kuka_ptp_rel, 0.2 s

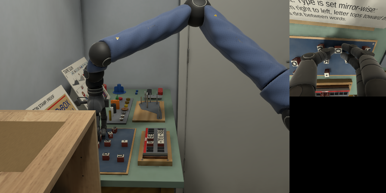R joints -27 135 8 93 -63 35 -132, 705 -670 43, -2 -5 -100, -38 -92 6, 17, tips 0 -20 177, 15 20 178, -15 20 178. Torso joints 383. Base. Camera 875 383 523, -32 -90 -29, -94 34 -1

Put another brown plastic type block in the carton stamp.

PTP_REL {A1 1.24, A2 0.69, A3 0.19, A4 -0.25, A5 -1.59, A6 0.93, A7 2.71}
GRIP(2.5)
